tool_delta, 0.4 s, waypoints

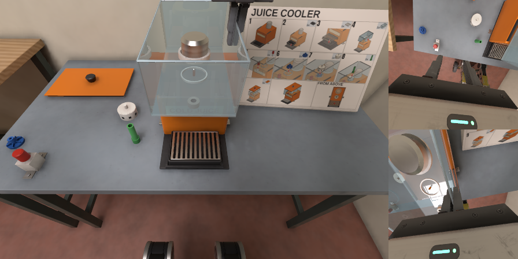R 86 177 401, -1 100 -1, 100 1 -1, 3. L -341 100 252, 0 99 16, 100 0 -2, 50. Base. Head 0 51. Camera 446, 0 78 63, 100 0 0

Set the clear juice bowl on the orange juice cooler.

R500500501502501499497 L499499499 B500500500 E502499
